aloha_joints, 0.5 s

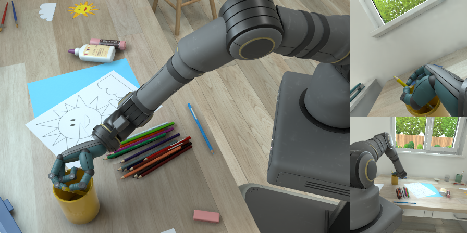R joints -34 60 -19 90 134 62 -66, 543 343 121, -17 94 -31, 98 17 0, 0, tips 15 31 90, 16 45 91, 6 38 53. Torso joints 517. Camera 245 647 759, 18 -64 -75, -96 -26 0
[-0.600, 1.043, -0.333, 1.566, 2.347, 1.084, -1.146, 0.00, 0.015, 0.031, 0.090, 0.016, 0.045, 0.091, 0.006, 0.038, 0.053, 0.517]

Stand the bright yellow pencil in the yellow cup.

[-0.583, 1.016, -0.354, 1.614, 2.316, 1.119, -1.149, 0.08, 0.015, 0.025, 0.090, 0.015, 0.053, 0.091, 0.006, 0.037, 0.056, 0.517]
